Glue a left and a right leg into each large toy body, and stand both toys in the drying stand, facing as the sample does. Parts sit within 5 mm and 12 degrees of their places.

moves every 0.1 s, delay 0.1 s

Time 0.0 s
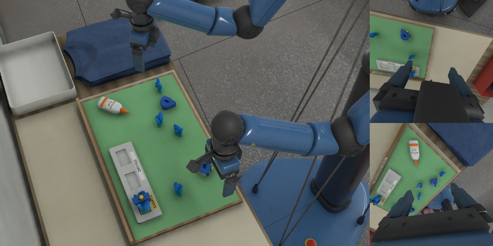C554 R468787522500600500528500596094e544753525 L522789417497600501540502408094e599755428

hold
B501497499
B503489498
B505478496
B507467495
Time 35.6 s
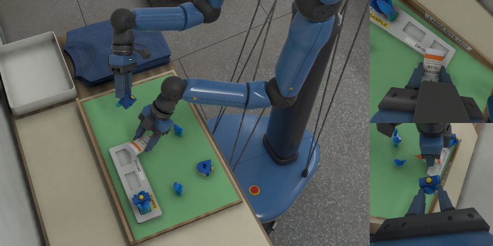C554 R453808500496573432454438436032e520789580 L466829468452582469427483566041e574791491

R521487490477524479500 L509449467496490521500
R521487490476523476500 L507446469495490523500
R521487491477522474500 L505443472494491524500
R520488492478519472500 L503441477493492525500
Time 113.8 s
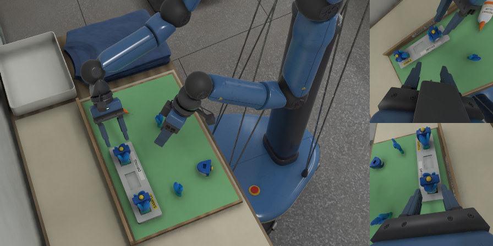C554 R446828472528576442409502459049e492771555 L482810462455588487526528592050e578791491

R497476536498502518500
R500479545501503520500
R502483552504504521500
R503485558507505520500
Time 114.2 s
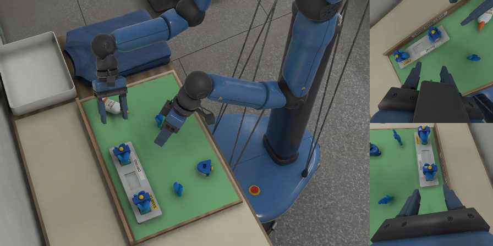C554 R444818487507579439410478462057e505782568 L481809463455588487526528592050e578791491

R505488563510506518500
R506490564512508516500
R507491565514509514500
R508492565516509512500
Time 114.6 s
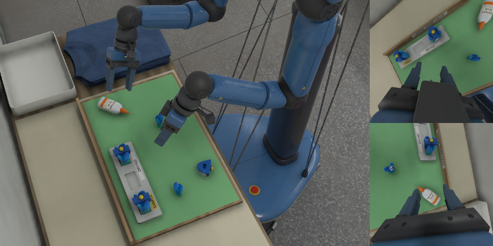C554 R446812517475585453416457466057e527790584 L482809463455588487526528592050e578791491

R507495556515509509500
R506497541513507506500
R503499525509504503500
R501500510
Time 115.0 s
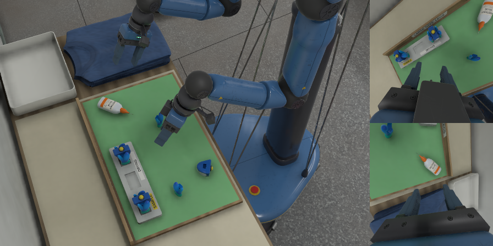C554 R449809537461588472418453467057e535791589 L482809463455588487526528592050e578791491

hold
R499500500501500501500
hold
R501500500500500500500
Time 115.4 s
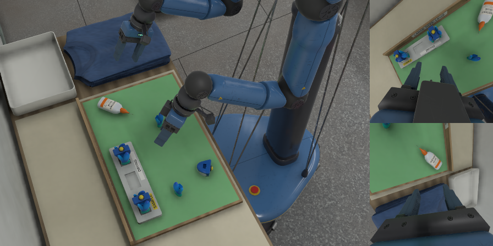C554 R449809540459588476418453466057e536791590 L481809463455588487526528592050e578791491

hold
hold
B500506500
B500516500
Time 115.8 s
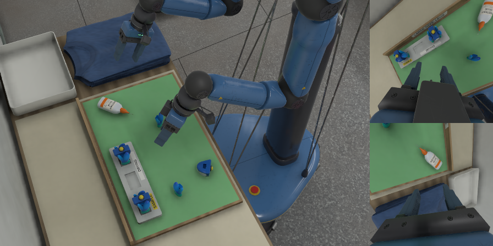C554 R449809540459588476418453466057e536791590 L482809463455588487526528592050e578791491

B500528501
B500538501
B500547501
B499552501
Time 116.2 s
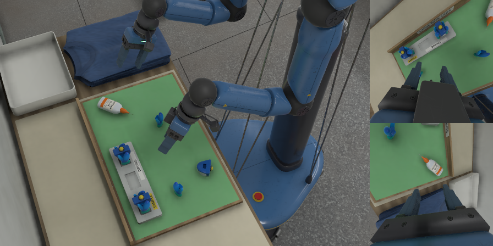C554 R453810531459588476418453466057e540791580 L486809453455588486526528592050e582791481

B499553501
B500552501
B500550501
B500545501
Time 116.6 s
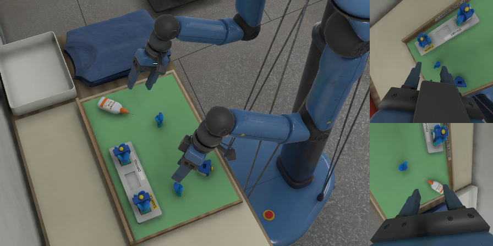C554 R464809505459588476419453466057e551791553 L497809428455588486526528593050e594791454

B500537501
B500528501
B500517500
hold
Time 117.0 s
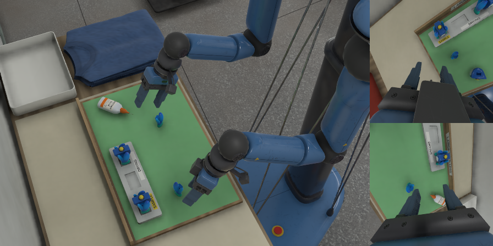C554 R470809491459588476419453465057e556791542 L503810414455588487526527593050e599791444

hold
hold
hold
hold
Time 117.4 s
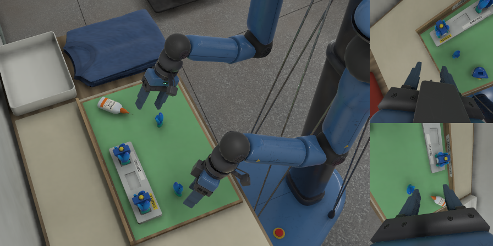C554 R470809491459588476418453466057e556791541 L503809414455588486526528593050e599791443

hold
hold
hold
hold
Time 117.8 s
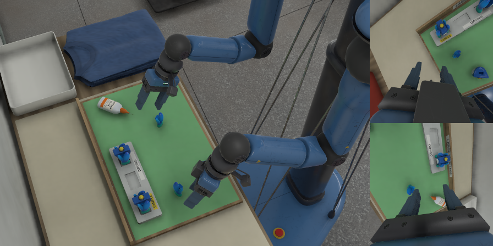C554 R470809490459588476419453466057e557791541 L503809413455588486526527593050e599791442

hold
R498500501504492502500 L498500512501500502503
R496500502509483504500 L496500526503501503500
R491501506514472506500 L494501543505503504500
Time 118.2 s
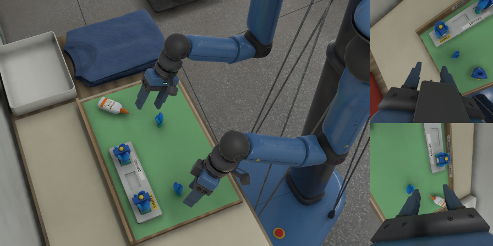C554 R470809491460588476421453461057e556791541 L503809416454588487525527593050e600791443

R486502510518462507500 L491501556506505505500
R483503513520458507500 L489502563507507505500
R481504514521456507500 L489504566508507504500
R480504513520455507500 L489505565508506503500
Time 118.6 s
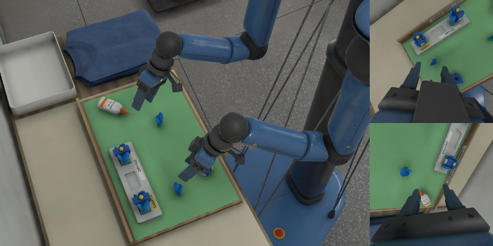C554 R464810495462590478458462417057e551791539 L499810438447585497530522593053e603791443

R480504512520455507500 L488505564508506503500
R481504513519455506500 L487507564508506502500
R481505513518454505500 L486509565508505500500
R481505513517454504500 L485512563508504499500
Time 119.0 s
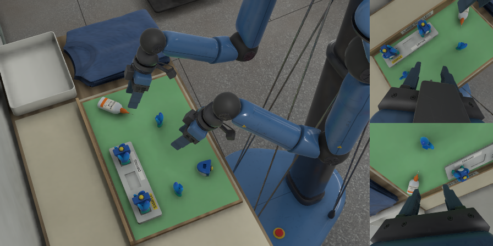C554 R455812500467593481525489404057e543790537 L493813467444582511537513592053e599791443

R481505514517453504500 L485515558508503498500
R481506513515453503500 L486516544505501496500
R482507512514453502500 L488516529503500496500
R482507512512452502500 L492513515502500497500
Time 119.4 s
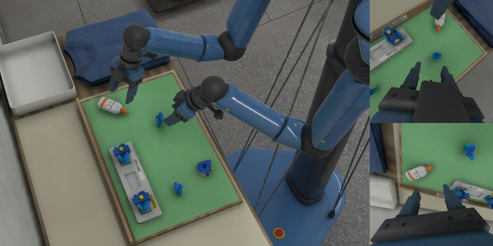C554 R446815507476596483587513452057e531787535 L486820492448583521541502591053e587790449

R483507512511452501500 L495508505501500498500
R484508512510452499500 L497504501
R484509511508452498500 L499502500
R485511511505453497500
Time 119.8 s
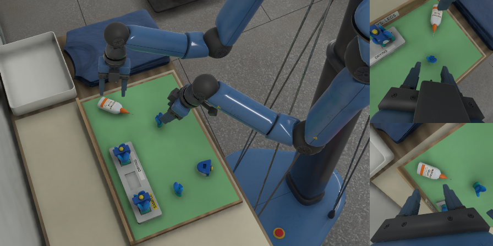C554 R438819512488598485596515524057e519782535 L484823495450584522541500591053e585790450

R487513510503453495500 L500500500
R490515509500456491500
R493516506499461488500
R497513504498473488500
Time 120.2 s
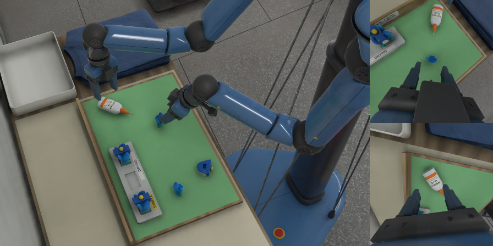C554 R433826516509599486560506580057e504773535 L484823495450584522541500591053e585790450

R501509501499485489500
R503506500500493493500
R502504499500498497500
R501503500500500499500
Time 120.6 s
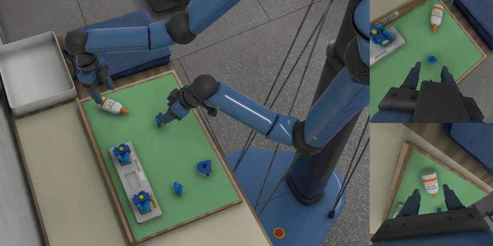C554 R433830517526596488542500591057e496767534 L484823495450584522541500591053e585790450

hold
hold
hold
R503510497 L496508502
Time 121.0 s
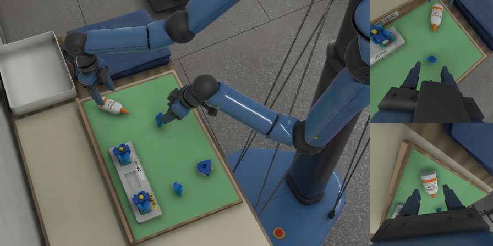C554 R433830517526596488542500591057e496767534 L484823495450584522541500591053e585790450

R506519495 L492517505
R507525496 L489522506
R506525497499500500500 L489522505
R505518498 L492516504
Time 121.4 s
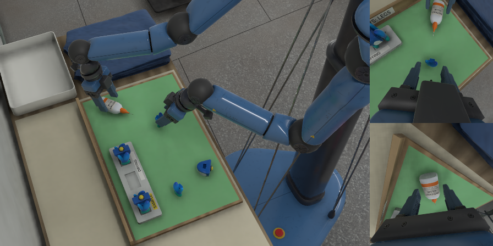C554 R435839515527596488542500591057e497767533 L480831497450584522541500591053e583789451

R502509499 L496508502
hold
hold
R500499500500500500480 L500499500500500500460
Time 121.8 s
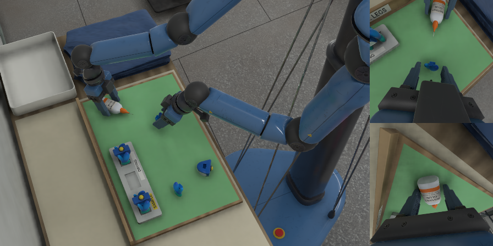C554 R436843515527596487542500591057e497768533 L479834497450584522541500591053e581789452

L500500500500500500460
R500500500 L500500500500500500460
L500500500500500500460
L500500500500500500464
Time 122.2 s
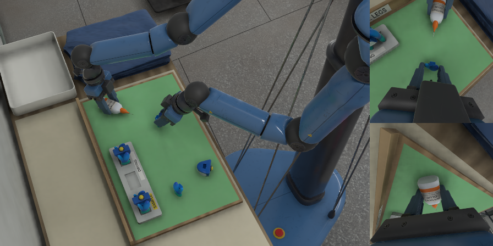C554 R436843515527596487542500591041e497768533 L478834497450584522541500591033e581789452

hold
R500500500500500500495
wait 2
R500493500500500503500 L502488498501499502500
R500487499500499507500 L504478495501499503500
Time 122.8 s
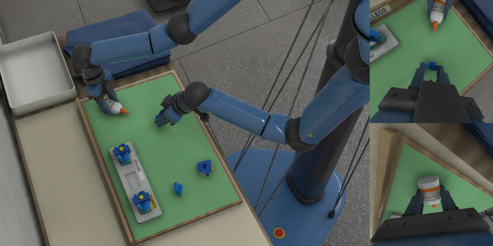C554 R436842515526596487542501591041e497767533 L479834497450584523541500591033e581789452

R503485497499499513500 L511478485501498504500
R505485495499498518500 L518482474502496505500
R508485492499498521500 L521484469502495506500
R515482485499496523500 L524487465502494505500
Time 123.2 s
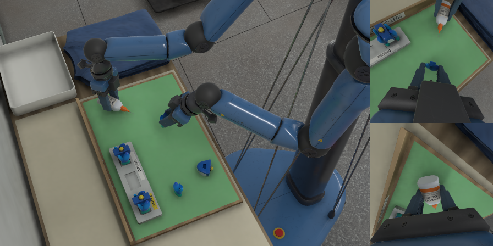C554 R437836513505599486538511592041e510778534 L484825489444580522537500593033e589790448

R522480479500493525500 L526492460501493503500
R528477473500490525500 L529494456500492501500
R535476467500488524500 L533495451500490501500
R539477463500486522500 L535497448500488500500
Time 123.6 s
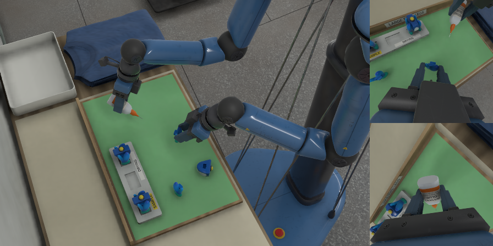C554 R447826503470594484521523595041e536788536 L496821471438577517526500597033e606791441

R542479461499485520500 L536498447500486499500
R543481460499483519500 L536500446499485498500
R543483459499482517500 L535501446499483498500
R544485458499480516500 L535501446499481497500
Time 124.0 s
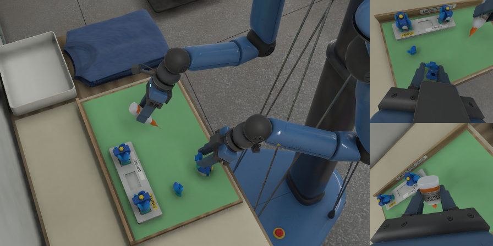C554 R469816484447580472487525596041e562791545 L515820445437578502502499600033e630786442

R545486458499479515500 L535502446500480497500
R546488457498479515500 L531503454500482497500
R547490456498478514500 L523503466500486498500
R547495456498477514500 L513502479499491499500
